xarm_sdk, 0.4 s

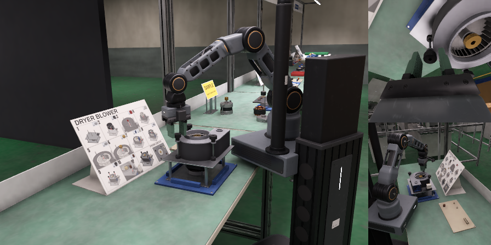R 134 495 196, 0 0 -100, -4 -100 0, 38. Base. Camera -864 1072 550, 82 -50 -26, -53 -85 -3
arm.set_servo_cartesian([133.6, 495.3, 196.3, 180.0, -0.1, -2.0])
arm.set_gripper_position(347)
base.move(0.0, 0.0, 0.0)

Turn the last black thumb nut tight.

arm.set_servo_cartesian([134.1, 494.9, 196.6, 180.0, -0.2, 53.3])
